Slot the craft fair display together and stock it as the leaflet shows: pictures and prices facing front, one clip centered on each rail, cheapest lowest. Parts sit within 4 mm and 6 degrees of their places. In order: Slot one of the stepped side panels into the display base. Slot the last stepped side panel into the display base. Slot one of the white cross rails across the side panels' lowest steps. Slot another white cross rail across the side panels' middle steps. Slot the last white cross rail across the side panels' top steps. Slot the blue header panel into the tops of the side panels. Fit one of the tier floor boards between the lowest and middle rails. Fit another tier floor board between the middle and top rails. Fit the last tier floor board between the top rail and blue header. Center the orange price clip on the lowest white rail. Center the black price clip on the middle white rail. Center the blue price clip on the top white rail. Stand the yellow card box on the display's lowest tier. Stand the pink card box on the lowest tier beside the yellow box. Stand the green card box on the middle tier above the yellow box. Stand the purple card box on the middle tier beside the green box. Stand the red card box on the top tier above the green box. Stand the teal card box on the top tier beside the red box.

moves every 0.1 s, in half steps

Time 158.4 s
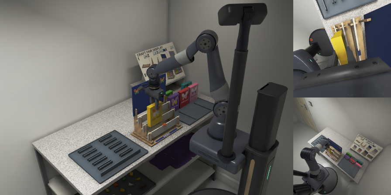C528 R509706597500600501431499572027e574598570

R499558501
R500556500
R500546500
R501538499
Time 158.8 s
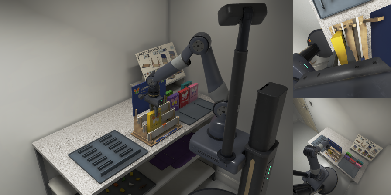C528 R508718597500600501431499572027e566601573

R501526501
R501514501
hold
R503500500500498500513
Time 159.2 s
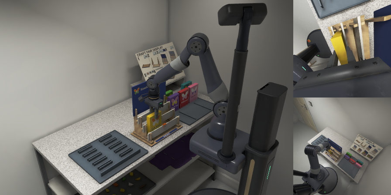C528 R508721597500600501431499572027e564602574

hold
hold
hold
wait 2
R501478501
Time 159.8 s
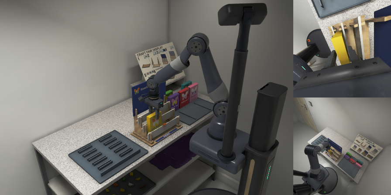C528 R508721597500600501430500572040e564602574

R501458501
R504450504
R510456509500500500506
R521470522
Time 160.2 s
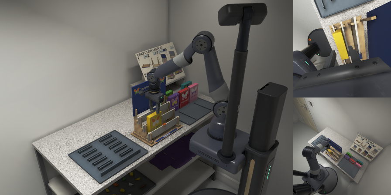C528 R510711598500600501430499572046e570600572

R531484534
R543492548
R553496560
R562500571
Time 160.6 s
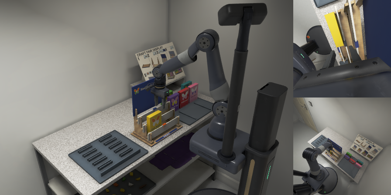C528 R519710610500600501430499572046e575598574

R568502579
R570504581
R570504581
R570506583
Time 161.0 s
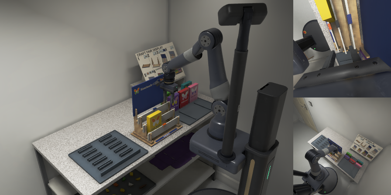C528 R533710625500600500430500572046e580598580

R569506585
R566506585
R564506586
R560508588
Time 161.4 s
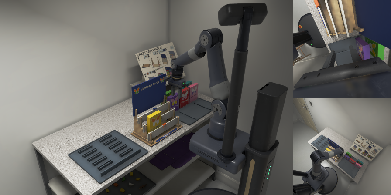C528 R549712646500600500430500572046e583600589

R556508590
R555508591
R555508594
R555508594
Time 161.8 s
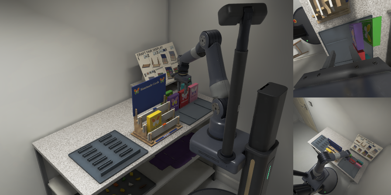C528 R561714666500600500430500572046e585604601

R551508593
R551508593
R552510594
R552510591501502501500
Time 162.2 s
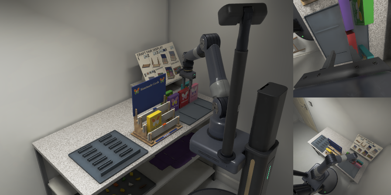C528 R572716687500600500430500572046e588613614

R550510590
R549512589
R546512586
R540512575
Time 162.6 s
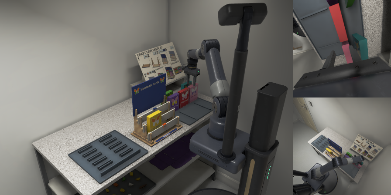C528 R583719707500600500431500572046e592625628

R532512557
R523514537
R514516523
R506510511
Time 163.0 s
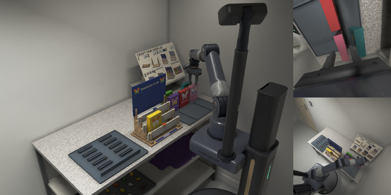C528 R587722714500600500431500572046e594633635

R504504504
R501500501
hold
hold
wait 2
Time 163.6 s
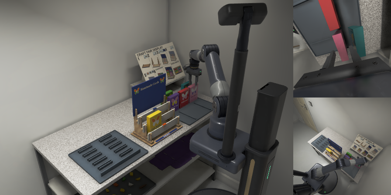C528 R587723715500600501431499572046e594634636

R500498497
R500498494
hold
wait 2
R500514497
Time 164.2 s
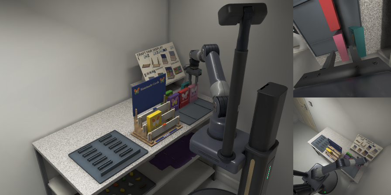C528 R587723715500600501431499572046e594634635

R500532497499500499500
R500540497
R500534497
R500520497
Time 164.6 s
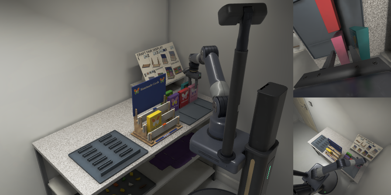C528 R587730714500600500431500572046e594637637

hold
hold
R501498499501500499460
R501498499501500499460
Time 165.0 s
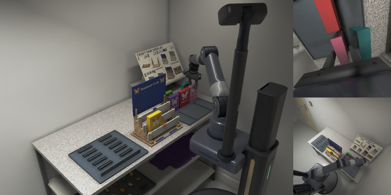C528 R587731714501600500431500572041e594637637

R500498497500500500460
hold
hold
hold
R501494499
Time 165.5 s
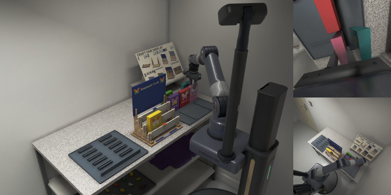C528 R587731714501600500431500572027e594637637

R503480497
R504464496
R515458489
R526458481
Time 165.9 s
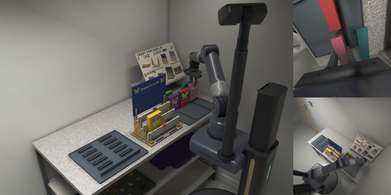C528 R588726713501600500431501572027e594634635

R531462466
R526464451
R506464437
R484464428
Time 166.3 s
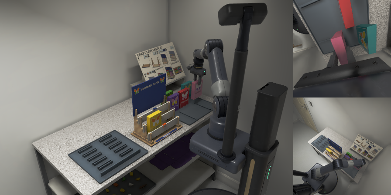C528 R593718704501600501431500572027e597623627

R464466421500500500500
R453466416
R447466413
R445468415
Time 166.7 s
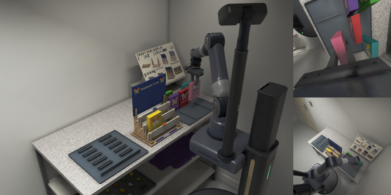C528 R583711686501600501431500572027e594610613

R443468417
R441468416499500501500
R440470415
R440472415
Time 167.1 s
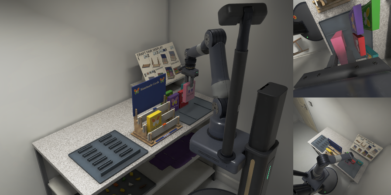C528 R570704668500600501431500572027e590602598

R438472416
R440474418
R438476416
R438482416
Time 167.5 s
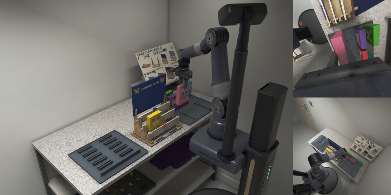C528 R557699649500600501431500572027e589597584

R436486416
R437490418
R440496420
R443500426
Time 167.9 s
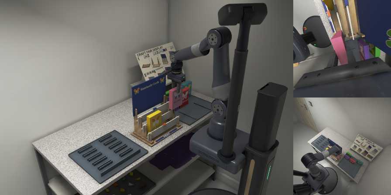C528 R543697631500600501431500572027e589595575

R452500440
R464504453
R475510469
R484514479
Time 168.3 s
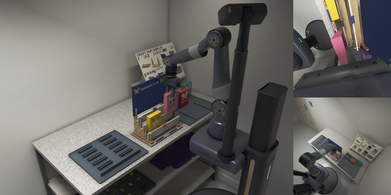C528 R535699620500600501431499572027e588595572

R491510489
R498504496
R501500499
hold
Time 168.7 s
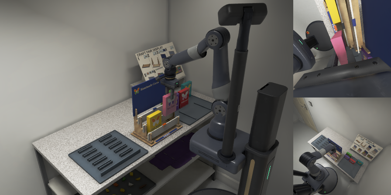C528 R533700619500600501431499572027e587595572

R500498500
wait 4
R501500501
R503500503
hold
hold
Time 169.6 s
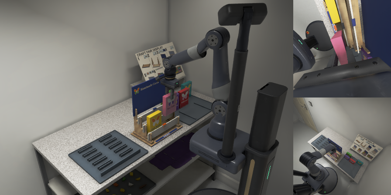C528 R534701619500600501431500572027e587595573

hold
R500508500
R501522501
R500538503
R499550504
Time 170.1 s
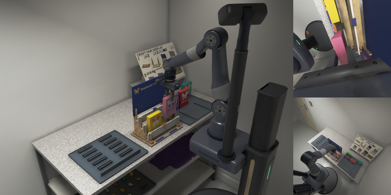C528 R533705619500600501431500572027e584596575

R499558504
R502556504
R503548503
R503538500
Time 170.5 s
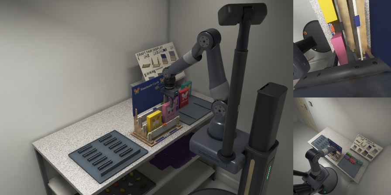C528 R533718620500600501431500572027e578599581

R501524499
R500512500
R500504500
R503502500500500500513
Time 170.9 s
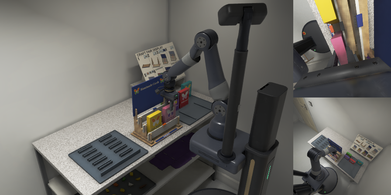C528 R533722620500600501431499572027e575600583

R503500500
hold
hold
hold
hold
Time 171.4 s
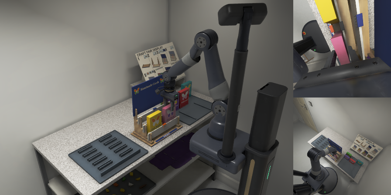C528 R533722620500600501431500572040e575600583

R500478500
R501458501
R504452504
R509458508500500500506
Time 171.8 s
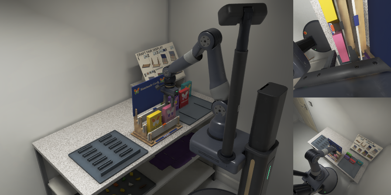C528 R534714621500600501431499572040e579598579

R518472522
R528484537
R538496551
R544502562
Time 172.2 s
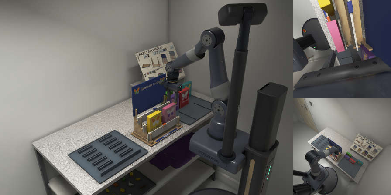C528 R539711628500600501431500572046e583597580

R546506577
R542508590
R526514602
R504516605
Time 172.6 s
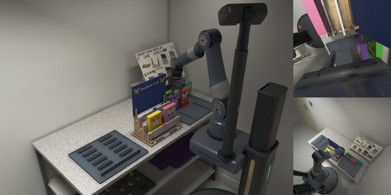C528 R547713650500600500431500572046e582601591

R484518603
R472518602
R466518599
R463518594
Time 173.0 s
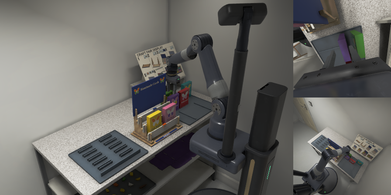C528 R541717672500600500431500572046e575611608

R468516579
R473516565
R481516545
R488518525
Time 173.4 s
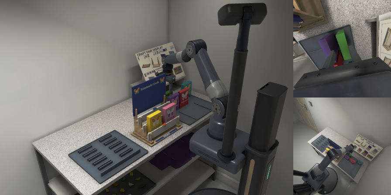C528 R536721684501600500431500572046e570622618

R495512512
R497506506
R500500500
hold
hold
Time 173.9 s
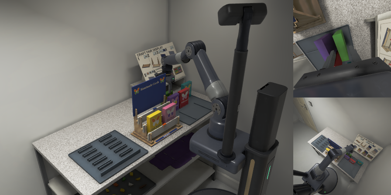C528 R535723686500600501431500572046e569624620

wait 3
R501498496
hold
R501498499
hold
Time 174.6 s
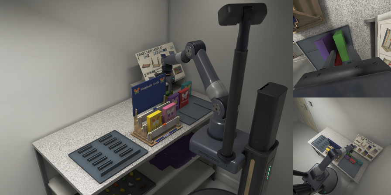C528 R535723686500600501431500572046e569624620

R501502499
R501516499
R503530497
R503536497
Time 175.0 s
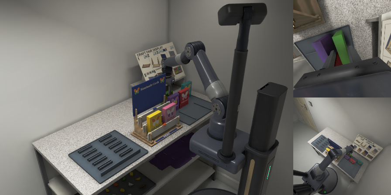C528 R535727686500600501431500572046e569625621

R501534499
R501520499
hold
R501498499
R501498499500500500460
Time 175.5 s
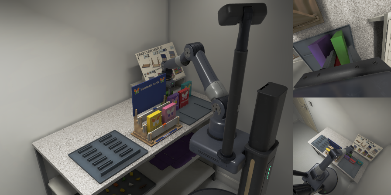C528 R535731686500600501431500572046e568627622

R501498499500500500460
R501498499500500500460
R501498499500500500464
hold
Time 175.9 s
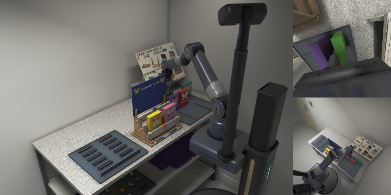C528 R535731686500600500431500572027e568627622

hold
R501496499
R501480499
R501456499
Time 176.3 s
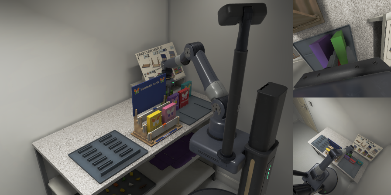C528 R535728686501600500431500572027e568627622

R500428497
R497410494
R498400490
R502398486
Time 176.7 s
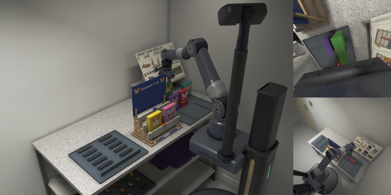C528 R534709684500600501431500572027e571619616

R509402476
R517410461
R529426445
R540444430
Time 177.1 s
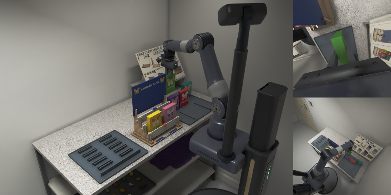C528 R539691675500600501431500572027e576609605

R540462418
R537474409
R521484403
R500488400
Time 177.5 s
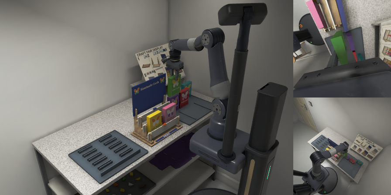C528 R545687658500600501431499572027e585599589

R473492402
R451494411
R437498421
R432498426
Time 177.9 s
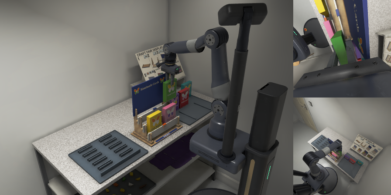C528 R535686638501600501431500572027e586596578

R428500428
R423500427
R423502430
R425502431
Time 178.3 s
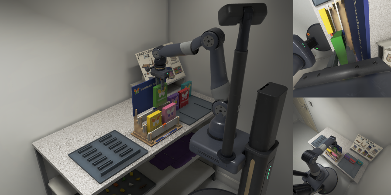C528 R519686622501600501431500572027e582596574

R432504435
R442506439
R457506447
R470508456
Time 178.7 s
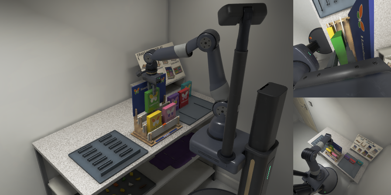C528 R506687609501600501431500572027e576597573

R480512468
R486514479
R494510489
R498504496
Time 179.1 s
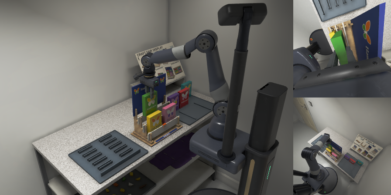C528 R502690604500600501431500572027e573598572

R501500499
hold
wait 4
R503498503
hold
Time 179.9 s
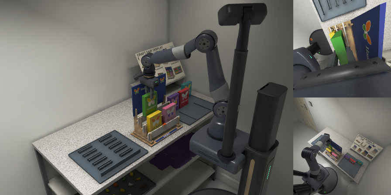C528 R502690604500600501431500572027e573598572

hold
hold
R501508501
R500520500
R499536501
